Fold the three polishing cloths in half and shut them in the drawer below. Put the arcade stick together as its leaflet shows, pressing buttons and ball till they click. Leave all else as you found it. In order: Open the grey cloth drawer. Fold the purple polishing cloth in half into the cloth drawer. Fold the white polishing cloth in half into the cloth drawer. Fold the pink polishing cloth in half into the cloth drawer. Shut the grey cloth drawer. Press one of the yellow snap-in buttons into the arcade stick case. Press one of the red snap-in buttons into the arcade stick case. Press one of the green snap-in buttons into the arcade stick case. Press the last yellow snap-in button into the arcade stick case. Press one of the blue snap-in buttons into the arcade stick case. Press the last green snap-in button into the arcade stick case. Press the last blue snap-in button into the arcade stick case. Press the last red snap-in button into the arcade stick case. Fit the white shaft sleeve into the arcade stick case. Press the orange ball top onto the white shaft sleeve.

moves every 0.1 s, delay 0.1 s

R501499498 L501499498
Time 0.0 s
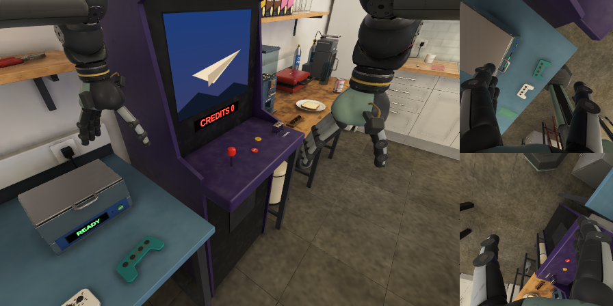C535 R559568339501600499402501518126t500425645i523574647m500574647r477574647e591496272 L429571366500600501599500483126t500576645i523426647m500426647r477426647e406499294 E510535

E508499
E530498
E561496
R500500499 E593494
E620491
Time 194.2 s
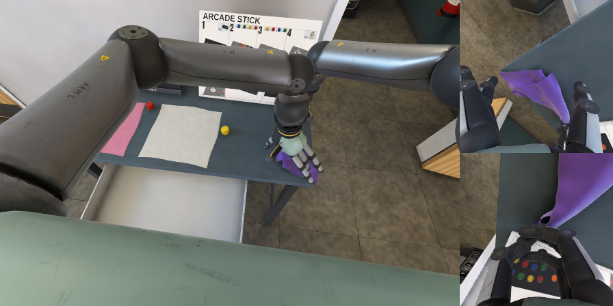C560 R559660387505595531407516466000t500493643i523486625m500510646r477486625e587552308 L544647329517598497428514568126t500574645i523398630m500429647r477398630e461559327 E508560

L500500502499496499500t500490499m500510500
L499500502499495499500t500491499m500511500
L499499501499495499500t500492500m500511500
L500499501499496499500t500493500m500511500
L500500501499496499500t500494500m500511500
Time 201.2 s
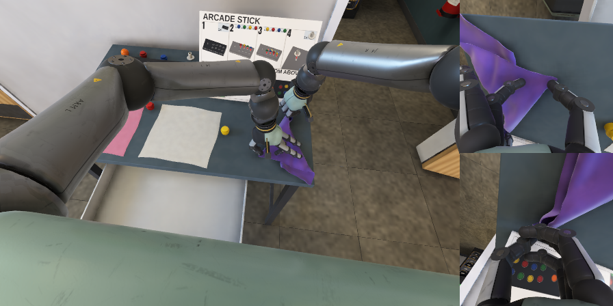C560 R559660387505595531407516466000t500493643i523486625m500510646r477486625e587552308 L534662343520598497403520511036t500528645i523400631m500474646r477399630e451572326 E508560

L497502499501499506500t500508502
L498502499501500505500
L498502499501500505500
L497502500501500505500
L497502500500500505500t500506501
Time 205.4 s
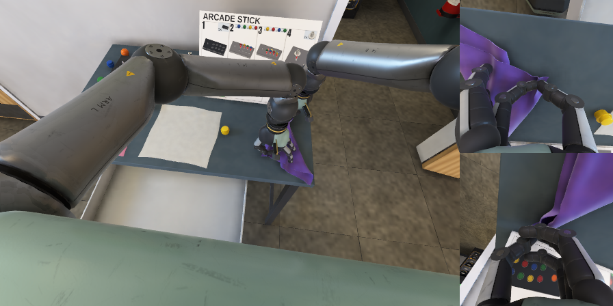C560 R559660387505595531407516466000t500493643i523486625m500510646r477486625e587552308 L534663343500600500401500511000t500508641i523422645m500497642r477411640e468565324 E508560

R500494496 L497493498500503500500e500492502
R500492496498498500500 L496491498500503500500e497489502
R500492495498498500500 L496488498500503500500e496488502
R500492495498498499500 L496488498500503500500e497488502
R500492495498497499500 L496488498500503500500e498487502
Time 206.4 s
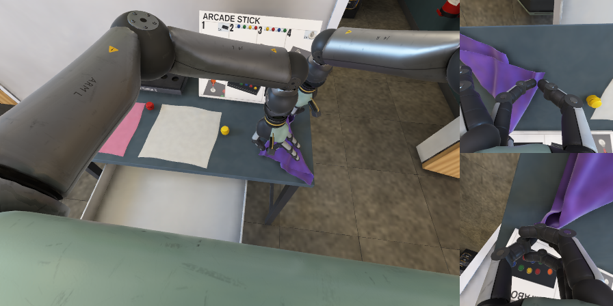C560 R560654383504597524410514458000t500493643i523486625m500510646r477486625e588547308 L531653342500600500403500523000t500511645i523399630m500493647r477398630e465554327 E508560

Lt500493497i500500501m500510495r500501500
Lt500484492i500503503m500525486r500503503
Lt500489495i500506505m500518491r500506505
Lt500496498i500506505m500507497r500506505
Lt500499499i500506505m500504499r500506505
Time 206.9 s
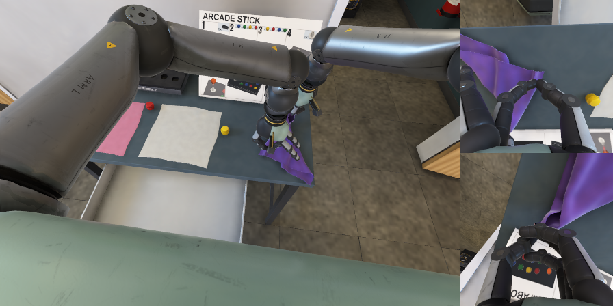C560 R560653383504597524411514457000t500493643i523486625m500510646r477486625e588546308 L530652342500600500403500523000t500508645i523402633m500495646r477403634e465552327 E508560

Li500506505m500504498r500506505
Li500506504r500504503
Li500502501r500500499
Li500499499r500498498
Li500501500r500500499
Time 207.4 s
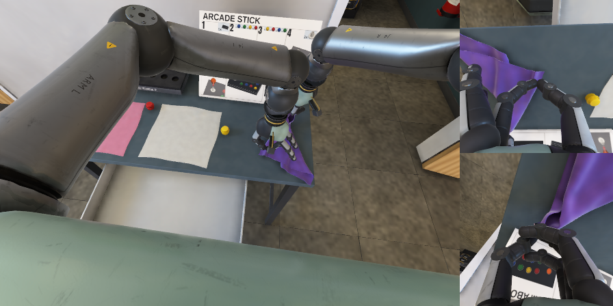C560 R560653383504597524411514457000t500493643i523486625m500510646r477486625e588546308 L530652342500600500403500523000t500509645i523409638m500495646r477408637e465552327 E508560

Lt500498499r500503502
Li500502501r500503502
hold
hold
Lm500503499
hold
hold
Lm500504498
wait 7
Lt500498499
Lm500503499
hold
hold
Lt500505502i500501501m500496501r500502501
Lt500522506i500506504m500480506r500507504
Lt500543507i500512507m500448506r500512507
Lt500558500i500514507m500442501r500514507
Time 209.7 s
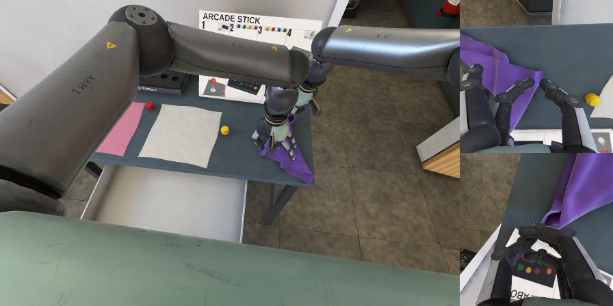C560 R560653383504597524411514457000t500493643i523486625m500510646r477486625e588546308 L530652342500600500403500523034t500526650i523415642m500474653r477415641e465552327 E508560

Lt500545497i500511505r500511505
Lt500531494m500478495
Lt500516495m500486495
Lt500510496
hold
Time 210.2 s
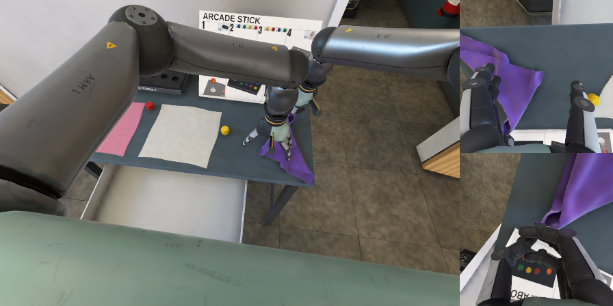C560 R560653383504597524411514457000t500493643i523486625m500510646r477486625e588546308 L530652342500600500403500523126t500574647i523425646m500427648r477426646e465552327 E508560

Lt500502498m500499499
hold
hold
hold
hold
hold
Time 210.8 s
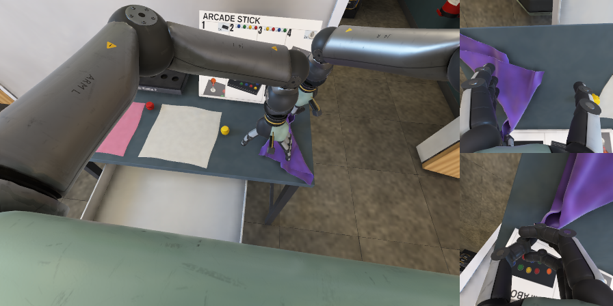C560 R560653383504597524411514457000t500493643i523486625m500510646r477486625e588546308 L530652342500600500403500523126t500575645i523425646m500426647r477426646e465552327 E508560

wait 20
Lt500498499i500500499m500500499r500502500
Lt500497501i500506502m500507502r500508502
Lt500496501i500517505m500517505r500517505
Lt500495501m500517504r500517504
Li500517504m500517504r500517504
Lt500496500i500517502m500517502r500517502
Lt500495501i500517502m500517502r500517502
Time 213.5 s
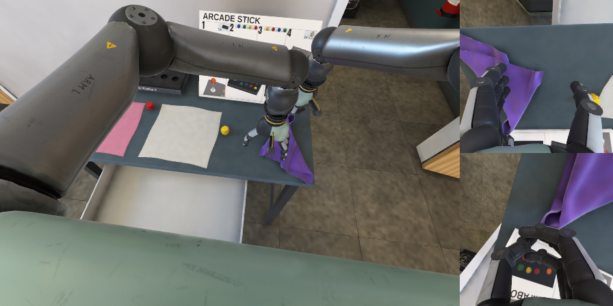C560 R560653383504597524411514457000t500493643i523486625m500510646r477486625e588546308 L530652342500600500403500523106t500569646i523444652m500446652r477446651e465552327 E508560

Lt500494501i500517501m500517501r500517501
Lt500493501i500517500m500517500r500517500
Lt500493501i500517499m500513499r500517499
Lt500492500i500517498m500509498r500517498
Lt500491500i500516497m500506498r500516497
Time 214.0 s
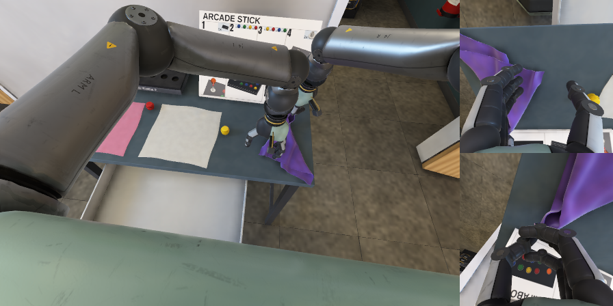C560 R560653383504597524411514457000t500493643i523486625m500510646r477486625e588546308 L531652342500600500403500523074t500562647i523470652m500470652r477472652e465552327 E508560

Lt500490499i500516496m500506498r500516496
L500499499t500490498i500516495m500505497r500516495
R499500499 L503500499500502500500t500491498i500515494m500505497r500515494
R499501499 L505502498500503500500i500515494m500505498r500514494
R500501499 L506502498500502500500i500513493m500504498r500511494
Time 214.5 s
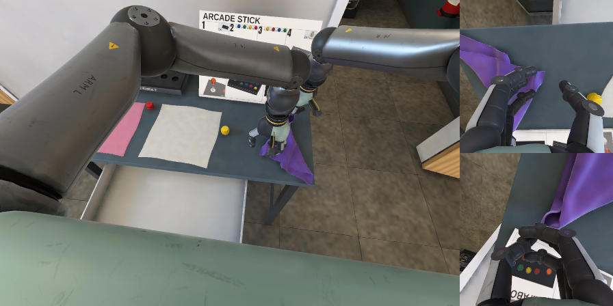C560 R560653383504597524411514457000t500493643i523486625m500510646r477486625e588546308 L532652342500600500403500525052t500548645i523494646m500479648r477496645e466552327 E508560

R500501499 L506502499500502500500i500510494r500508495
R499502499 L506502499500503499500i500507495r500505495
L506502498500503499500i500505495r500504495
R499501500 L506502498500503500500i500504496r500504496
R499501500 L506502499500503500500i500503496r500504495
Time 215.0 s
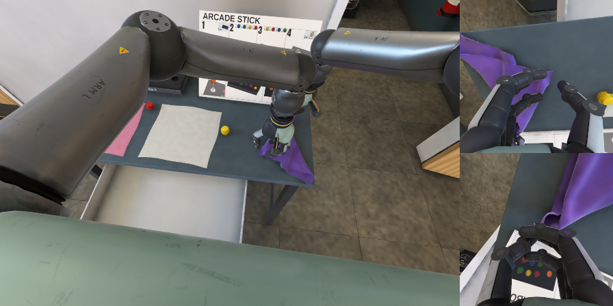C560 R560655383504597524411514457000t500493643i523486625m500510646r477486625e588547308 L535654341500600500405500530046t500546645i523508637m500482647r477507637e469553325 E508560

R499501499 L505502499500503500500i500503496r500503495
R499501500 L505502499i500502496r500503496
R499501500 L504503499500502500500i500502496r500502496
R499501499 L503504499500503499500i500502496r500502495
R499501499 L502504499i500502495r500502495
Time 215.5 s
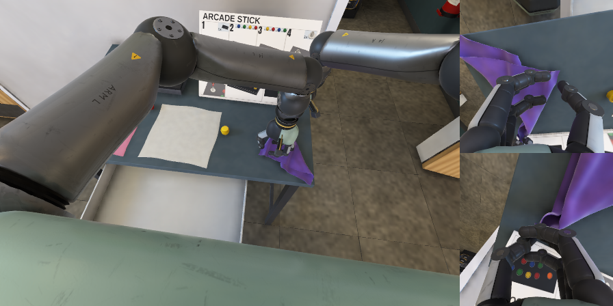C560 R560656383504597524411514457000t500493643i523486625m500510646r477486625e587549308 L539656341500600500406500535046t500546645i523512630m500482647r477512630e474554323 E508560

R499501499 L501505499i500502495r500502495
R499501499 L501505498i500502496
R500502499 L500506498
R500502499 L499506499
R499501499 L499506500
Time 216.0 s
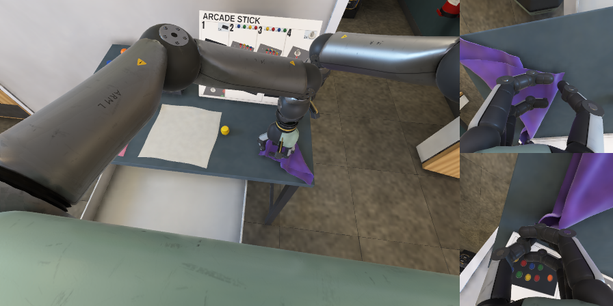C560 R560658384504597524411514457000t500493643i523486625m500510646r477486625e587550308 L540660341500600500406500535046t500546645i523514625m500482647r477514625e475557323 E508560

R499501500 L499507499
L499506499
R500500499 L499505499
R499500499 L499503499
hold
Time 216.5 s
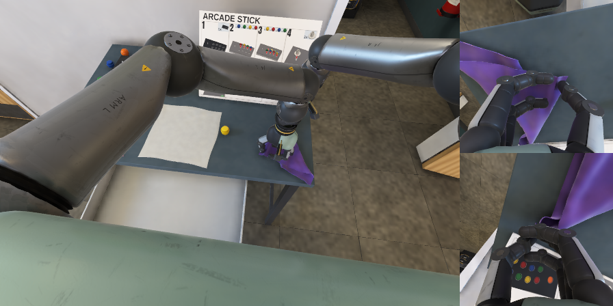C560 R560659384504597524411514457000t500493643i523486625m500510646r477486625e586550308 L540663341500600500406500535046t500546645i523514625m500483646r477514625e476559322 E508560

R499499499
hold
hold
L498501499
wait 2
Lt500480500m500512497
Lt500483502
Lt500481501m500512497
Lt500480499m500509497
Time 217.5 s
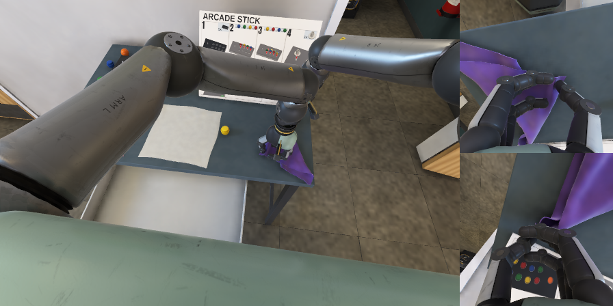C560 R560659384504597524411514457000t500493643i523486625m500510646r477486625e586550309 L539663342500600500406500535032t500539646i523514625m500490645r477514625e476559322 E508560

Lt500479498
Lt500479498
Lt500480497
Lt500480496m500501500
Lt500481495
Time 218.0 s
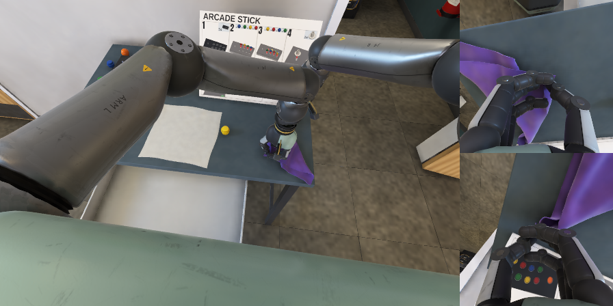C560 R560659384504597524411514457000t500493643i523486625m500510646r477486625e586550309 L539663342499600500406499535004t500520646i523514625m500498642r477514625e476559322 E508560

L502502496500500499500
hold
hold
hold
hold
hold
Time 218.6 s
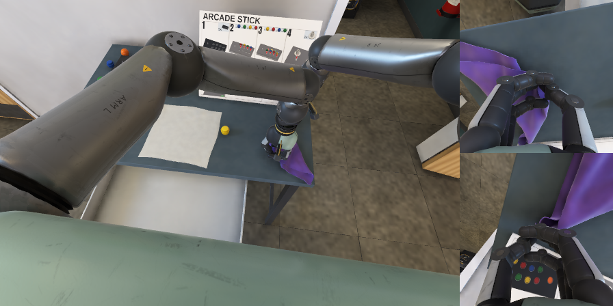C560 R560659384504597524411514457000t500493643i523486625m500510646r477486625e586550308 L539663342500600501406499535000t500513645i523514625m500496643r477514625e476559322 E508560

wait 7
R500497499 L500498497
R500494498 L500493497
R500492498 L499490498
R500492498 L498488499
R500493498 L498488499t500495498
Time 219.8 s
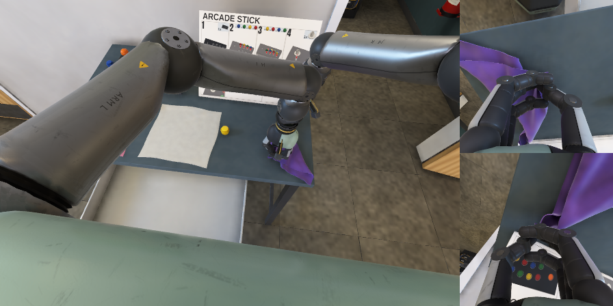C560 R560656384504597524411514457000t500493643i523486625m500510646r477486625e587549308 L539659341500600500406500535000t500508643i523514625m500494644r477514625e475557323 E508560

R500493498 L497488500t500495498
R500492499 L496488500
R500492499 L495489499
R500493498 L495489499
R500493498 L495488500
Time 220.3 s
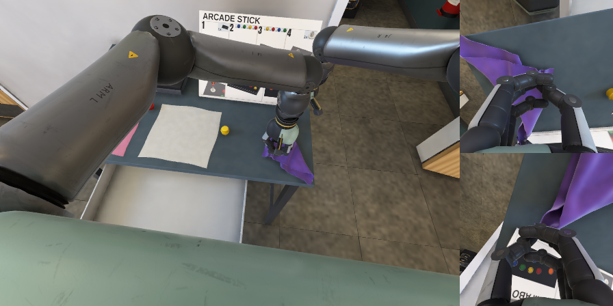C560 R561653383504597524411514457000t500493643i523486625m500510646r477486625e588547308 L538654341500600500406500535000t500508643i523514625m500494644r477514625e473554324 E508560

R500493498 L496489500
R500493498 L496491499
L497494499
hold
hold
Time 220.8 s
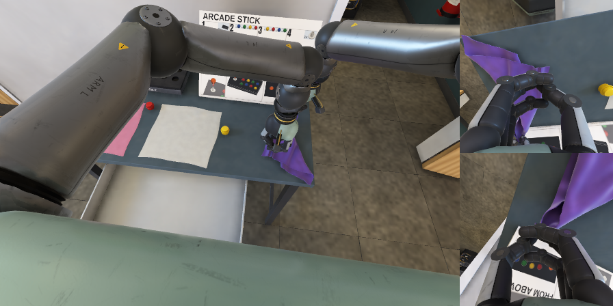C560 R561650383504597524411514457000t500493643i523486625m500510646r477486625e589545307 L537650342500600500406500535000t500508643i523514625m500494644r477514625e470551325 E508560

hold
Lt500507502i500480518m500493503r500480518
Lt500511502i500473520m500489503r500475520
Lt500514501i500474515m500487502r500474515
Lt500514501i500477508m500487501r500476508
Lt500513500i500481504m500488500r500480504
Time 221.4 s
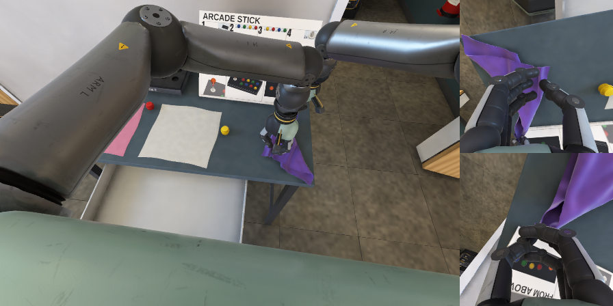C560 R561650383504597524411514457000t500493643i523486625m500510646r477486625e589545307 L537650342500600500406500535013t500516645i523492643m500485647r477492643e470551325 E508560

Lt500513500i500483502m500488500r500483502
Lt500513500i500486501m500488500r500486501
Lt500510500i500490500m500491500r500490500
Lm500494500
hold
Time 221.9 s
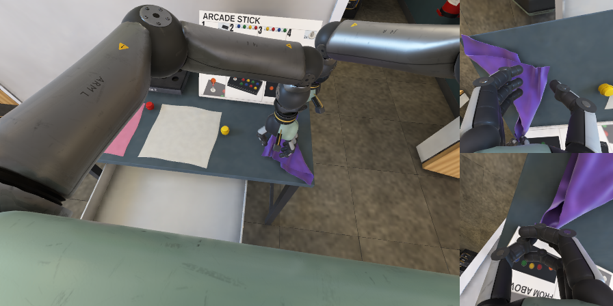C560 R561650383504597524411514457000t500493643i523486625m500510646r477486625e589545307 L537650342500600500406500535048t500533645i523468647m500468647r477468647e470551325 E508560

hold
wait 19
R499500499 L499500499500500498500
R499501499 L500501499499501497500
R498502499 L500501498499501496500e493501502
R498502499 L500501498500501495500
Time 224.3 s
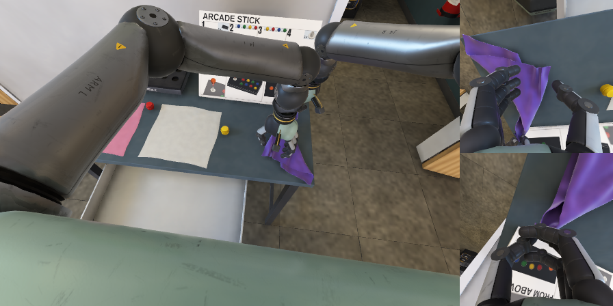C560 R561651383504597524411514457000t500493643i523486625m500510646r477486625e589545307 L537650342502600500407502536054t500536645i523465647m500465647r477465647e469551326 E508560

R499503499 L500502498500500494500
R499503499 L500503498499500494500
R498503499 L500503499499501494500
R498503499 L501503498499501494500
R499503499 L501503498499501495500
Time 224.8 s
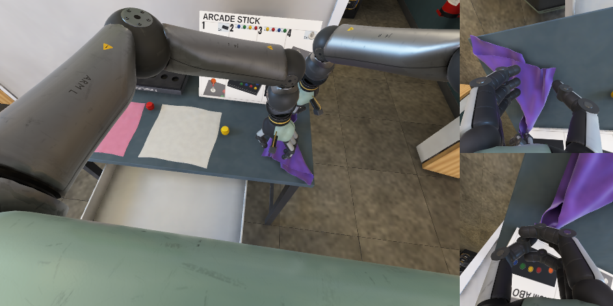C560 R561653383504597524411514457000t500493643i523486625m500510646r477486625e588547308 L538652341512599498408512537054t500536645i523465647m500465647r477465647e462553327 E508560

R499503499 L501502498499501495500
R499502499 L500502498500501494500
R499502499 L500504498500501494500
R498503499 L500506499499500495500
R498503499 L500507499499500496500
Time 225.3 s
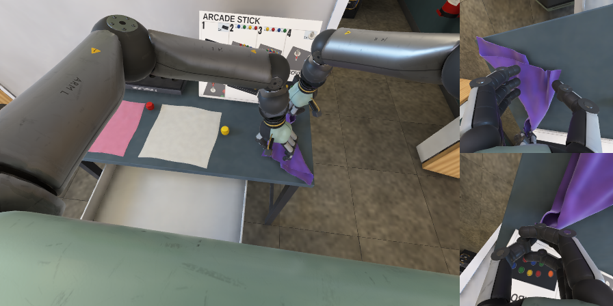C560 R561655384504597524411514457000t500493643i523486625m500510646r477486625e588548308 L539654341522597497410522538054t500536645i523465647m500465647r477465647e455556329 E508560

R499502499 L500509499
R499502499 L500510499
R499502499 L500509499
R499501499 L499507499
R499500499 L498506499
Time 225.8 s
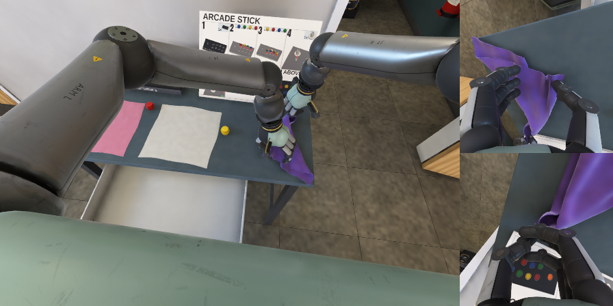C560 R560657384504597524411514457000t500493643i523486625m500510646r477486625e587550308 L540659341526597496411525538054t500536645i523465647m500465647r477465647e454560328 E508560

R499500499 L499504499
hold
hold
hold
L497501500
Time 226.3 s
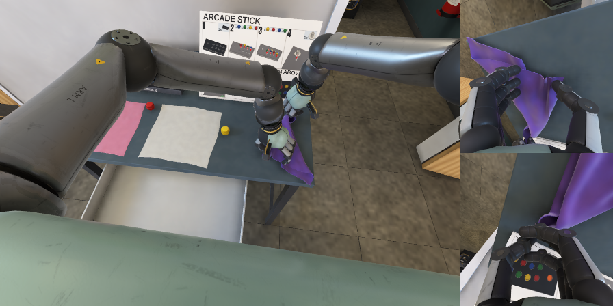C560 R560658384504597524411514457000t500493643i523486625m500510646r477486625e587550308 L539661341525597496411525538053t500536645i523465647m500465647r477465647e455561328 E508560

L494501501t500502500
L491501502
L489501504
L487501505t500505501e494497502
L486500505t500506501
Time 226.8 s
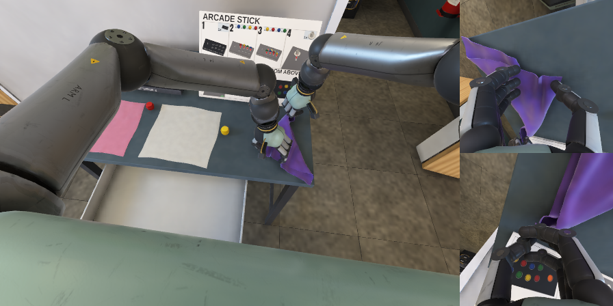C560 R560657384504597524411514457000t500493643i523486625m500510646r477486625e587550308 L536661343526597496411525538050t500533644i523465647m500465647r477465647e451560329 E508560

L486500504t500507501
L488501504t500507501
L490501503500500501500t500508501
L491501503501501503500
L493502502501501504500t500509501
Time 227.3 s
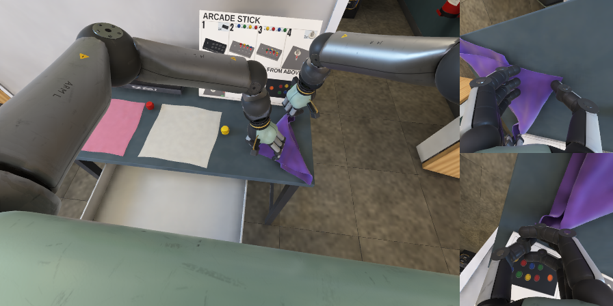C560 R560657384504597524411514457000t500493643i523486625m500510646r477486625e587550308 L531661345524597497411523539052t500535645i523465647m500465647r477465647e448559329 E508560

L495502501501501504500
L496502500501501504500t500509501
L496502500500501505500
L497502500500501505500
L497502500501501505500t500508501
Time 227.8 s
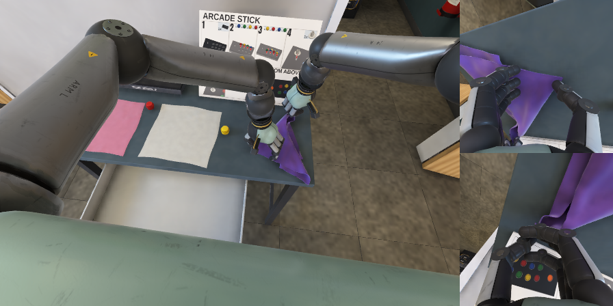C560 R560657384504597524411514457000t500493643i523486625m500510646r477486625e587550308 L530661346517599497410517541054t500536645i523465647m500465647r477465647e452558329 E508560

L497503500501501505500
L497502500501501504500
L497502500501501504500
L498503500501501504500
L497502500501501504500
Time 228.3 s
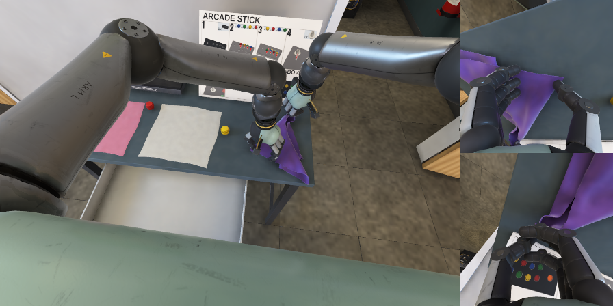C560 R560657384504597524411514457000t500493643i523486625m500510646r477486625e587550308 L530662345508600499410508543055t500538645i523465647m500465647r477465647e460557328 E508560

L497502500501501504500t500506500
L498502499500501504500t500505500
L497502500500501504500t500504500
L498502500501501503500t500499500i500502500m500502500r500501500
Lt500494499i500503499m500503499r500503499
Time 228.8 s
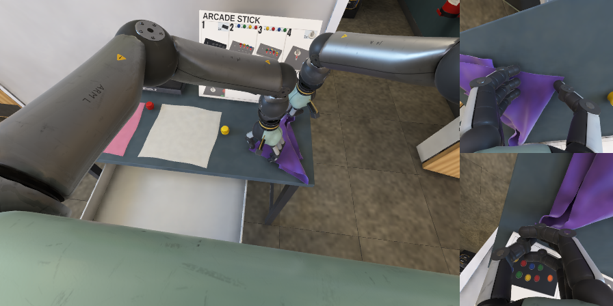C560 R560657384504597524411514457000t500493643i523486625m500510646r477486625e587550308 L529663346501600500411501545057t500539645i523466647m500465647r477465647e466557326 E508560

Lt500491498i500505499m500505499r500505499
Lt500491499
L497501499500500501500t500495500m500505500r500503500
Li500502500m500506500
hold
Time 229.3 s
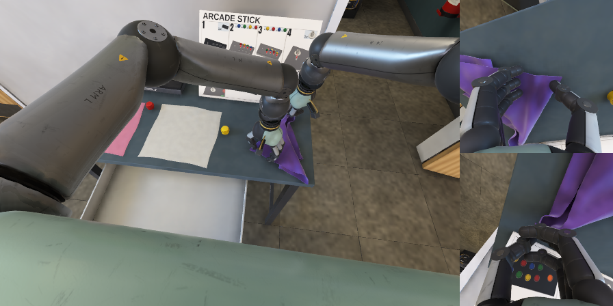C560 R560657384504597524411514457000t500493643i523486625m500510646r477486625e587550308 L529663346501600500411501545048t500531644i523470646m500465646r477469646e466557326 E508560

Lt500501500r500501500
Lt500499500i500501500r500502500
L498501499t500492498i500505499m500510499r500506499
L499501498t500482495i500510498m500515498r500510498
L500501498t500475491i500514497m500519496r500514497
L500501498t500478492i500513497m500518496r500513497
L500500498t500484494i500512498m500514497r500512498
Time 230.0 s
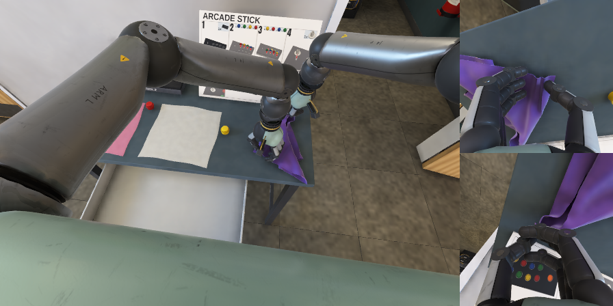C560 R560657384504597524411514457000t500493643i523486625m500510646r477486625e587550308 L530663345500600500411500545023t500517641i523480644m500477645r477479644e467557326 E508560

L501499498t500490498i500509499m500510499r500509499
Lt500493499i500508499m500508499r500508499
L502499498t500492498i500507499m500510498r500507499
L502499498t500491497i500506499m500511497r500506499
L502499498t500490496i500505499m500512497r500505499
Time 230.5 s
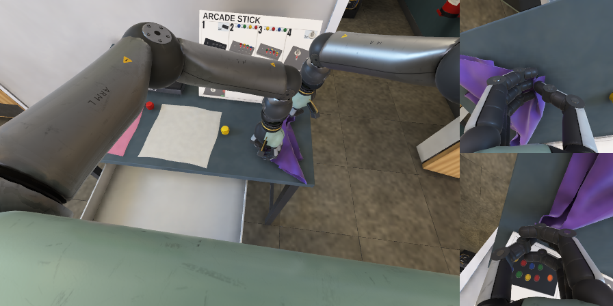C560 R560657384504597524411514457000t500493643i523486625m500510646r477486625e587550308 L531663345500600500411500545000t500505638i523494642m500487644r477493642e468557325 E508560

L502499498m500513496r500504499
L502500497t500489495i500503500m500514496r500504500
L502500497t500488494i500503500r500504500
L502500497m500515495
L502501497t500487493i500503500r500504499
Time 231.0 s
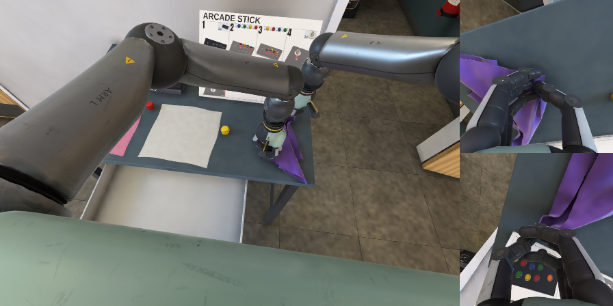C560 R560657384504597524411514457000t500493643i523486625m500510646r477486625e587550308 L532663344500600500411500545000t500504639i523500641m500487646r477499642e469557325 E508560

L502501497t500486493m500516495
hold
L501501498i500502499m500517494r500503499
Lt500485492
hold
Li500501500
Lm500518493
R500499499 Lt500484491
Lr500502499
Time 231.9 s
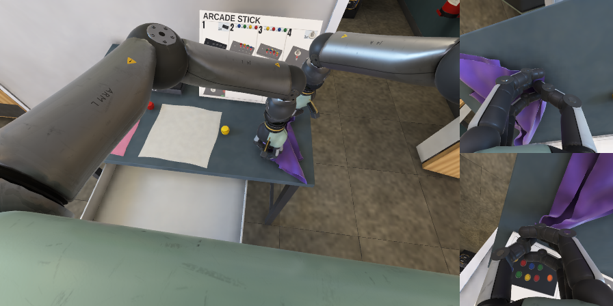C560 R560657384504597524411514457000t500493643i523486625m500510646r477486625e587550308 L532663344500600500411500545000t500504641i523505641m500487647r477503641e470557325 E508560

Li500501500
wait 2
R500497499 L501498498
R501495498 L501493498
R501494498 L500490499m500520493r500502500
R500493497 L499488499t500489494i500501500m500521492r500502500
R499493497 L497488499r500502500
R499493498 L497488499i500502500m500522491
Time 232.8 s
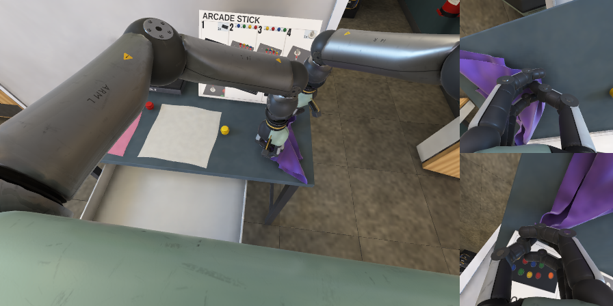C560 R560655383504597524411514457000t500493643i523486625m500510646r477486625e588548308 L533659344500600500411500545000t500497638i523505641m500487649r477504641e469555325 E508560

R500493498 L497489499t500489494r500502500
R500493498 L497489500i500502499
R500494498 L497488500t500488493m500523490r500502499
R500494497e499495501 L496488499i500502500r500502499
R500494497 L496489499m500524490r500502499
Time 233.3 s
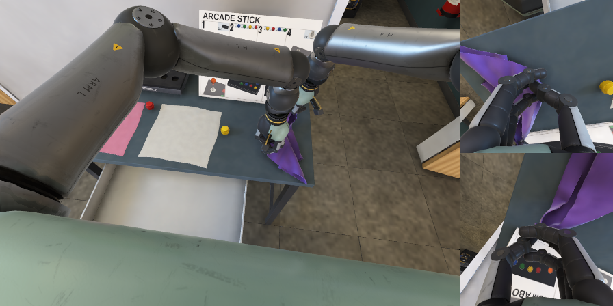C560 R561652383504597524411514457000t500493643i523486625m500510646r477486625e589546307 L532653344500600500411500545000t500497639i523507640m500486649r477506641e466551326 E508560

R500494498 L497491499
L498494499t500488492
Li500501499r500502499
R499499499 Lt500487492m500524489
hold
